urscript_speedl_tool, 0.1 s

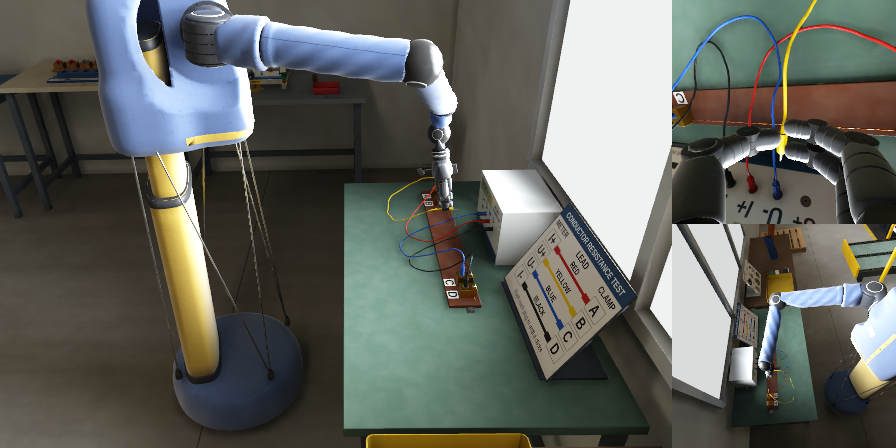R 354 964 1674, 11 96 -27, 16 25 95, 3, tips 0 -15 159, 15 9 160, -15 12 161. Base. Camera 1066, -1 52 86, 100 3 0

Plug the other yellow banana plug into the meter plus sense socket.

speedl(in_tool([-0.163, 0.079, 0.016, 0.07, -0.06, -0.60]), a=5)
rq_move(255)
set_thumb([0.000, 0.000, 0.000])
set_index([0.000, 0.000, 0.000])
set_middle([0.000, 0.000, 0.000])
set_base([0.000, 0.000, 0.00])
